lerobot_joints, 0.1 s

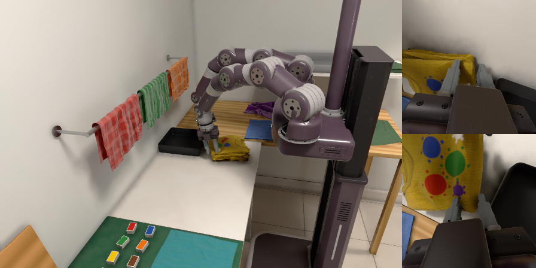R joints 9 76 4 69 12 54 -138, 468 -219 835, -33 22 -92, 84 52 -18, 34. L joints -34 64 30 47 9 47 123, 430 -94 831, -18 -1 -98, 98 9 -18, 34. Torso joints 796. Base. Camera 128 1053 1565, 26 -84 -48, -96 -27 -5
{"right_j1.pos": 9.3, "right_j2.pos": 75.5, "right_j3.pos": 3.7, "right_j4.pos": 69.4, "right_j5.pos": 11.9, "right_j6.pos": 53.5, "right_j7.pos": -138.2, "right_grip.pos": 36, "left_j1.pos": -34.3, "left_j2.pos": 64.2, "left_j3.pos": 30.0, "left_j4.pos": 47.3, "left_j5.pos": 8.8, "left_j6.pos": 47.1, "left_j7.pos": 123.3, "left_grip.pos": 36, "t1.pos": 795.7, "forward.pos": 0.0, "left.pos": 0.0, "turn_left.pos": 0.0}

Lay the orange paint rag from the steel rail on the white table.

{"right_j1.pos": 9.7, "right_j2.pos": 73.6, "right_j3.pos": 4.3, "right_j4.pos": 71.2, "right_j5.pos": 13.8, "right_j6.pos": 51.6, "right_j7.pos": -140.8, "right_grip.pos": 36, "left_j1.pos": -34.5, "left_j2.pos": 61.5, "left_j3.pos": 31.5, "left_j4.pos": 49.1, "left_j5.pos": 7.0, "left_j6.pos": 44.1, "left_j7.pos": 124.7, "left_grip.pos": 36, "t1.pos": 795.8, "forward.pos": 0.0, "left.pos": 0.0, "turn_left.pos": 0.0}
